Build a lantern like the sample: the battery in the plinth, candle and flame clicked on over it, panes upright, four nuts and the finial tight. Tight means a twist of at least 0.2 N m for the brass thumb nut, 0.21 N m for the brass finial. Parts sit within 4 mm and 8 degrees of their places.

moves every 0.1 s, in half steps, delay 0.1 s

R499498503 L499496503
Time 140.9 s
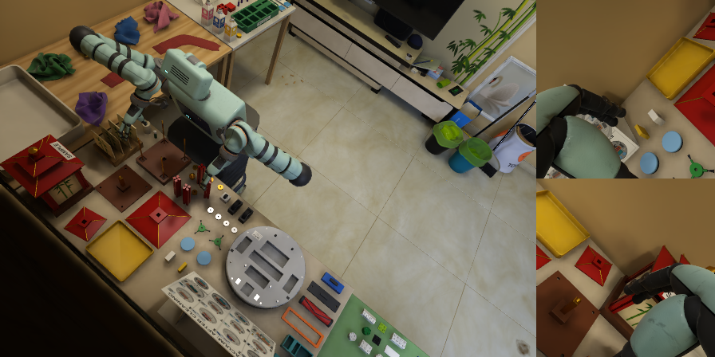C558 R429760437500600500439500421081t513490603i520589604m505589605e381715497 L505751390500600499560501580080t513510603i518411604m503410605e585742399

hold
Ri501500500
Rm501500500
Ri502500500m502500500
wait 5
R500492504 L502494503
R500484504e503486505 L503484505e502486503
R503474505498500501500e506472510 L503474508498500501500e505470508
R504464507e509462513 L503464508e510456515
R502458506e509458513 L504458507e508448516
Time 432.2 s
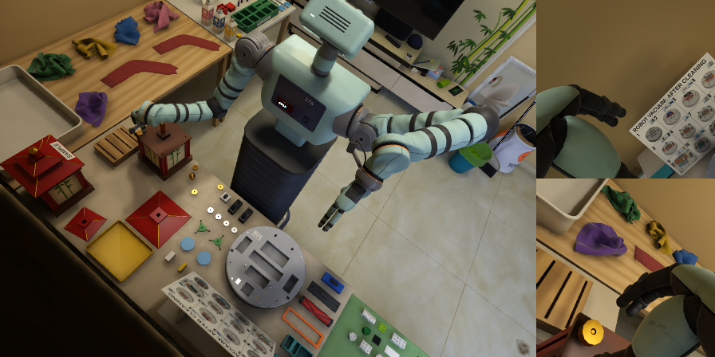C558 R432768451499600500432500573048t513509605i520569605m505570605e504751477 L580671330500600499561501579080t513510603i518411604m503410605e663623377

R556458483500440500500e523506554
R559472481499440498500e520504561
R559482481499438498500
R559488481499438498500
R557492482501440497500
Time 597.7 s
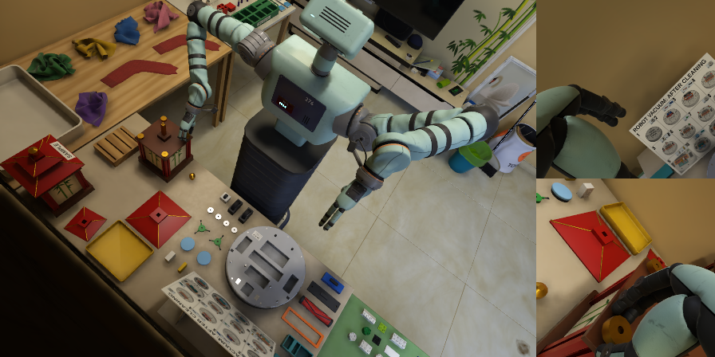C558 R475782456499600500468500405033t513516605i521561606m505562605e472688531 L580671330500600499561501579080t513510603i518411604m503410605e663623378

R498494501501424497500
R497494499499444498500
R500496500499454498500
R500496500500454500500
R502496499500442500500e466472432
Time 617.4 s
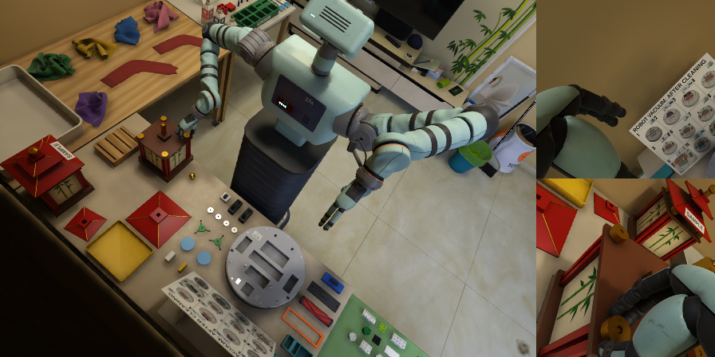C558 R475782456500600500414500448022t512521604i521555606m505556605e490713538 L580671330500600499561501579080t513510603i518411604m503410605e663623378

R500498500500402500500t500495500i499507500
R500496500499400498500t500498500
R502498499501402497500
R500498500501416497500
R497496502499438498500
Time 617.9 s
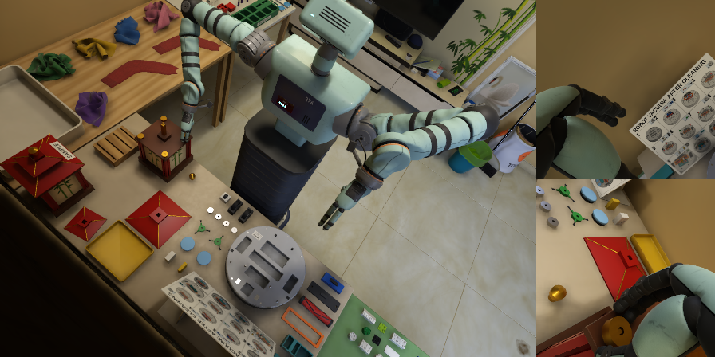C558 R475783456499600500496500400033t512516604i520563606m505561605e467684526 L580671330500600499561501579080t513510603i518411604m503410605e663623378

R498496501499450498500i500499499
R500496500500454500500i500499500
R500496500500448500500
R501496502500432500500e466476429
R499496503503418501500
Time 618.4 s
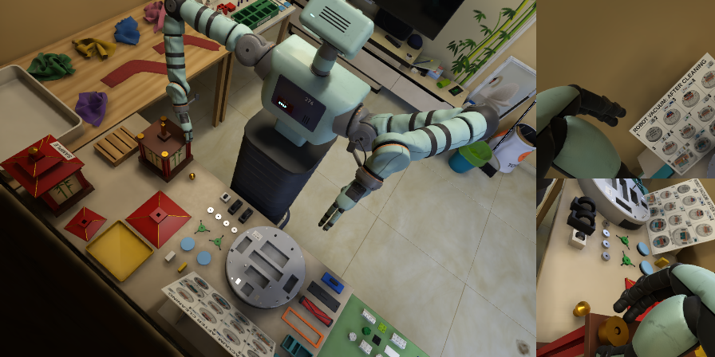C558 R475782455500600499540499408033t512516604i520562606m505562605e459676513 L580671330500600499561501579080t513510603i518411604m503410605e663623378

R502498503504410500500
R499498503503404501500
R498498501503402501500e481506429
R501498502503400501500e485512436
R501498502503400501500
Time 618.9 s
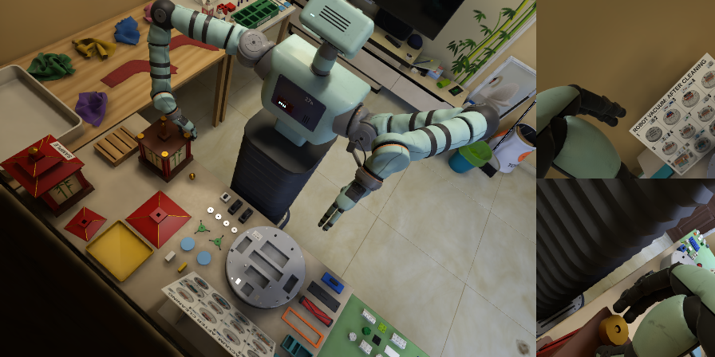C558 R475782456500600499598500479033t512516604i520562606m505562605e452675491 L580671330500600499561501579080t513510603i518411604m503410605e663623378

R500496500501408502500e489508434
R500496500501444502500
R502498499503480501500
hold
hold
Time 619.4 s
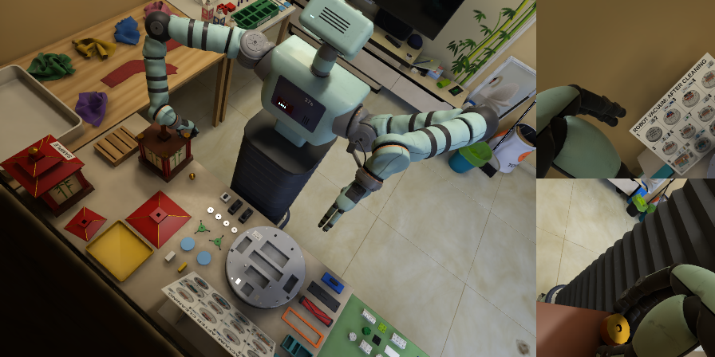C558 R475782456500600500594500533033t512516604i520562606m505562605e451676481 L580671330500600499561501579080t513510603i518411604m503410605e663623378

Rt500502500i500496500m500497500
Rt500505500i500494500m500495500
Ri500494500
Rt500504500i500494500m500495500
Rt500504500i500494500m500495500
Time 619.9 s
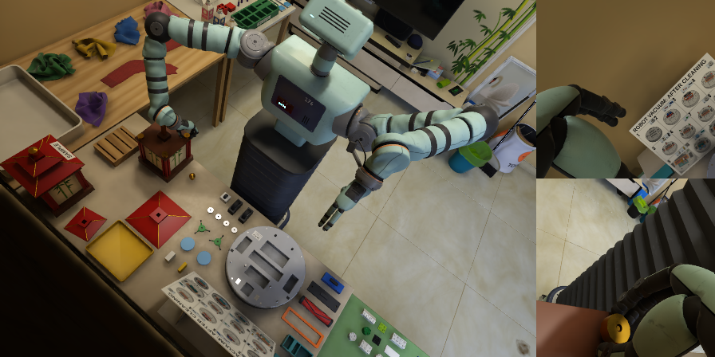C558 R475782456500600500594500533024t513520604i520556606m505557605e451676481 L580671330500600499561501579080t513510603i518411604m503410605e663623378

Rt500504500i500499499m500495500
Rt500501500m500495500
Rt500504499i499494499m500498499
Rt501509498i499491499m500497498
hold
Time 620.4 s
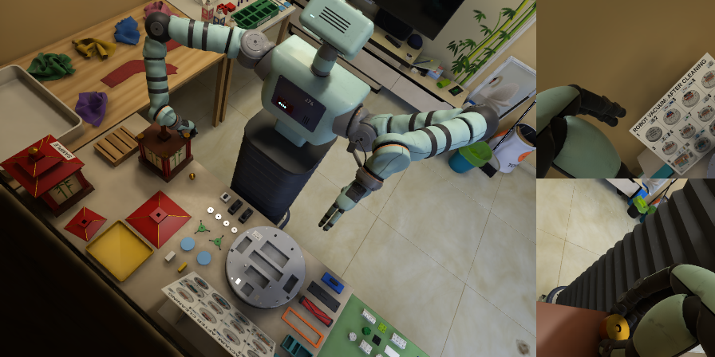C558 R475782456500600500594500533019t513522604i520555606m505554606e451676481 L580671330500600499561501579080t513510603i518411604m503410605e663623378

Rt501510498i499492498m500496498
Rt501511497i499491497m500495498
Rt501512497
Rt501512496
R501498502500508500500i498491497
R501498502500542500500m500495498
R501498502498580501500
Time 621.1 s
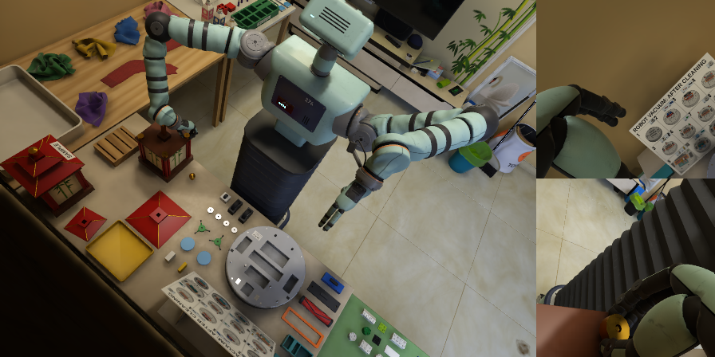C558 R475783456500600500598500519017t512523604i521553606m505553605e451676485 L580671330500600499561501579080t513510603i518411604m503410605e663623378

R501498502498596501500
R501496502500600500500
R501496502499600498500
R500498500497600499500t504512497
R502496499498598501500
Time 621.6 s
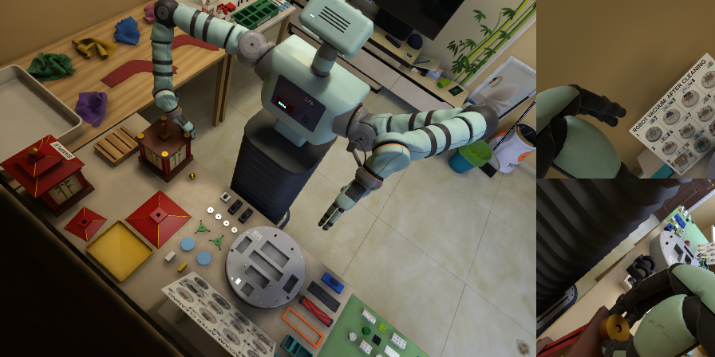C558 R475783456500600500573500432017t511523604i521553606m505552605e456676505 L580671330500600499561501579080t513510603i518411604m503410605e663623378

R502496499498592501500
R503498501498578501500
R503498501500562500500
R503498501500554500500
R504498500500556500500
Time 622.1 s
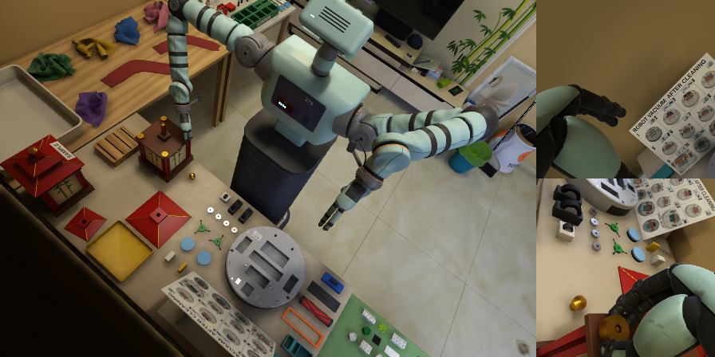C558 R475783456500600500517500401017t511523604i520553605m505552604e463679519 L580671330500600499561501579080t513510603i518411604m503410605e663623378

R504498500500572500500
R503498501498590501500t505513497e562568567
R503498501498600501500
R503498501498602501500
R502498499499602503500
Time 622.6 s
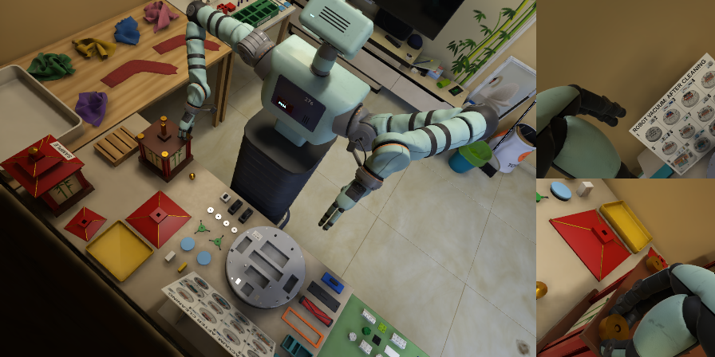C558 R475783456501600500434500425017t512523604i520553605m505552604e481700537 L580671330500600499561501579080t513510603i518411604m503410605e663623378

R502498499501594502500
R503498498500556500500e558580494
R503498498501520502500
hold
hold
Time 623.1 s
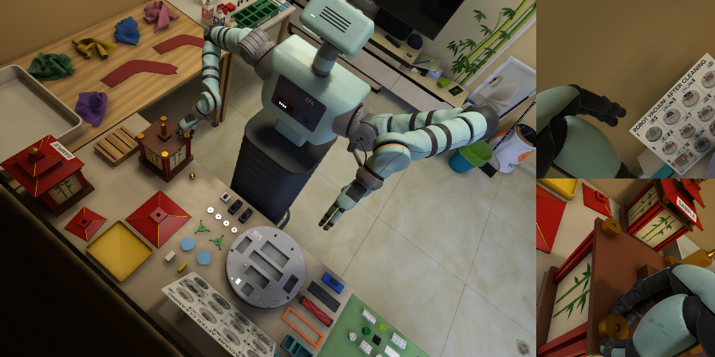C558 R475783457500600500408500461017t513523604i520553606m505552604e493717537 L580671330500600499561501579080t513510603i518411604m503410605e663623378

R502498496500496500500t503510497i499493498m500498499
R501498497500494500500t501503500i500498500m500499500
R501496497500492500500t500499500i500501500m500501500
R502496496500486500500t500499500i500501500
R502498496499454498500t500498500i500502500m500502500
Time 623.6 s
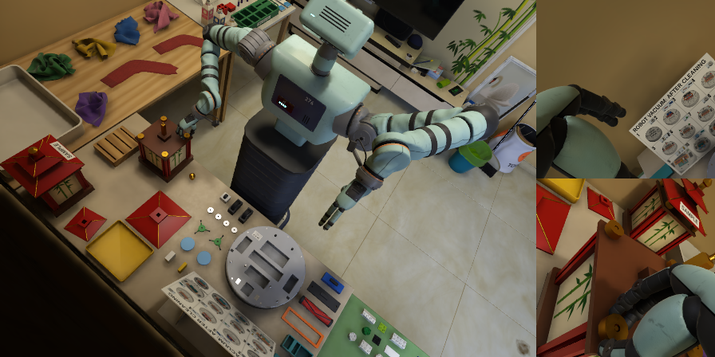C558 R475782456500600500411500455020t512521605i521555606m505554605e491715538 L580671330500600499561501579080t513510603i518411604m503410605e663623378

R501498497500418500500t500498500i500502500m500502500e421390496
R500498500500402500500t500495500i500507500m500506500
R501498502499400498500t500495500m500507500
R500498500499400498500i499506499
R500498500501402497500t500499500
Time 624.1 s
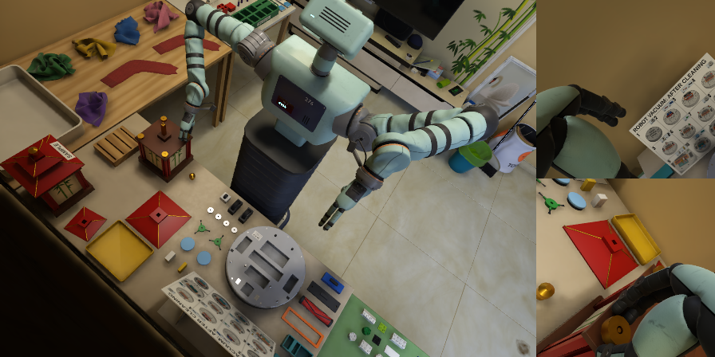C558 R475783456499600500478500402033t512516605i520562605m505561605e472688531 L580671330500600499561501579080t513510603i518411604m503410605e663623378

R498496501502422499500
R497496499500442500500
R500496500499450498500i500499500
R498496501499450498500e466468439
R500496500500432500500
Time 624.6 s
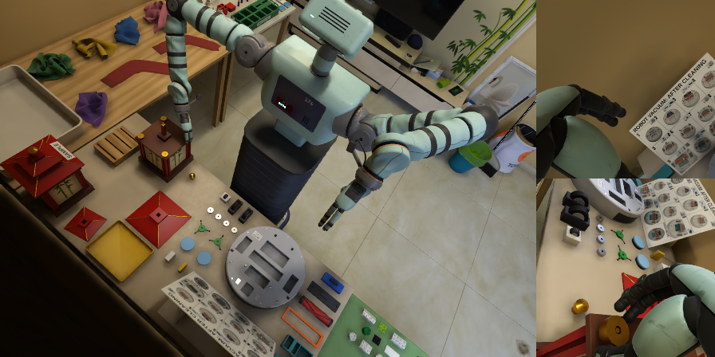C558 R475782456500600499538499407034t513516604i520563605m505562605e460677514 L580671330500600499561501579080t513510603i518411604m503410605e663623378

R503498501503410501500e467488426
R501498502503402501500
R499500503503404501500e475498424
R498498501503438501500
R499496498503478501500
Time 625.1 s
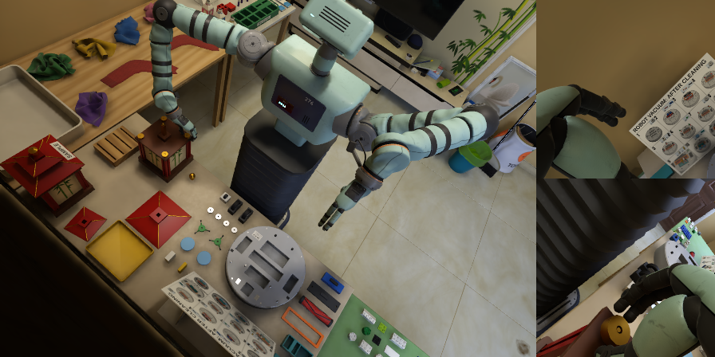C558 R475782456500600499592500461033t513516605i520562605m505562605e453675497 L580671330500600499561501579080t513510603i518411604m503410605e663622378

hold
hold
hold
hold
Rt500505500i500496500m500496500
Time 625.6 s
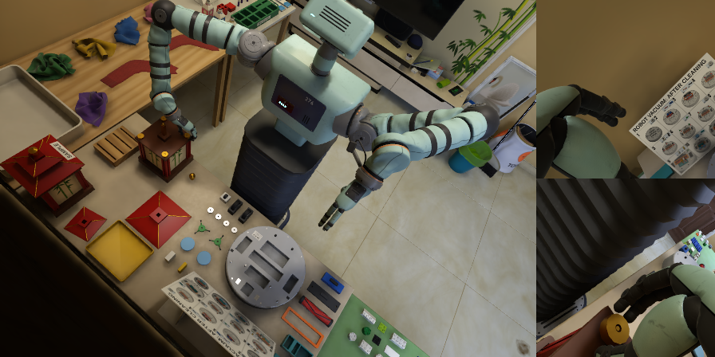C558 R475782456500600500593500462033t513516604i520562605m505562605e453675496 L580671330500600499561501579080t513510603i518411604m503410605e663623378

hold
R503498501500498500500t500505500m500496500
Rt500504500i500497500m500496500
Rt500504500i500497500m500496500
Rt500499500i500497500m500496500
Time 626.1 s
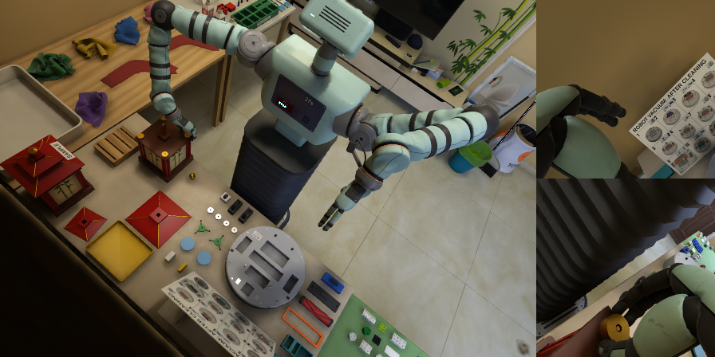C558 R475782456500600500593500463022t513522605i520557605m505556605e453675496 L580671330500600499561501579080t513510603i518411604m503410605e663623378

Rt500499500i500497501m500496501
Ri500497500m500501500
Ri500495500m500501500
Rt500503499i500498499m500498499
Rt501508498i500497499m500495499
Rt501511497i499495498m500493498
R501496502500520500500t501510498
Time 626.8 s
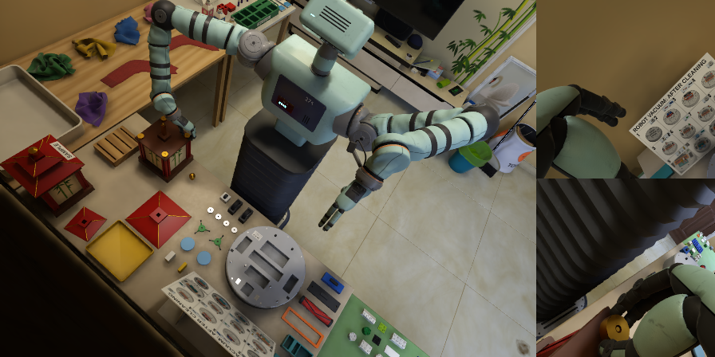C558 R475782456500600500593500463019t512522604i520554605m505553605e453675496 L580671330500600499561501579080t513510603i518411604m503410605e663623378

R501498502500560500500m500495498
R503498501500590500500
R502496499498600501500t502511497i499495499m500495498
R500496500498590501500t502514497i499495499
R501498502500568500500t502515496m499495498
